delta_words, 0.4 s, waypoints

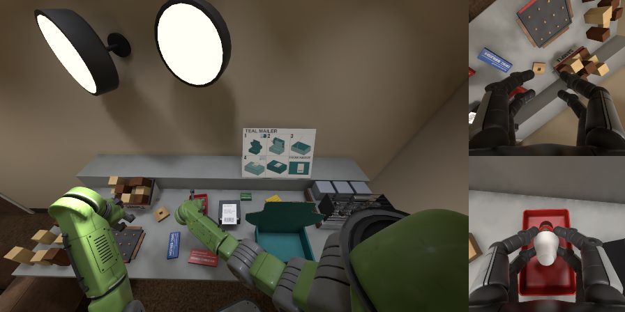R -213 796 481, -8 77 64, 99 0 12, 22, tips 19 -19 145, 18 18 146, -18 18 146, -18 -20 146. L -432 571 294, -22 90 38, -77 -40 50, 39, tips 19 27 147, 18 -28 147, -18 -28 147, -18 27 147. Base. Camera 870, 0 67 74, 100 0 0

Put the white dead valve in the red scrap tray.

R down 5 near 4 tipaway 0 close 3t500501500i500499499m500499499r500501499 L right 0 tipaway 0t500500500i500501500m500500500r500500500 B500500501
